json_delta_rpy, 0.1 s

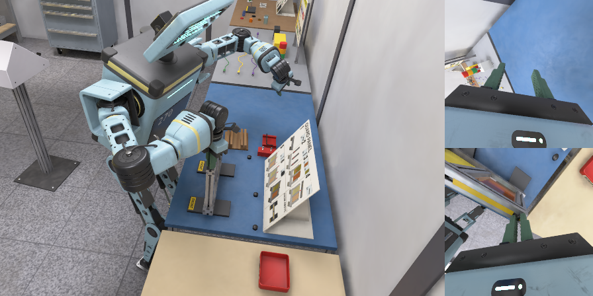R 376 -164 259, 0 -1 -100, 92 -40 1, 8. L 397 561 231, 0 64 -77, -30 -74 -61, 56. Base. Camera 775 -950 1043, -33 71 -63, 88 46 6

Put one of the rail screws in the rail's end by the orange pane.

{"right": {"grip": 0.00}}
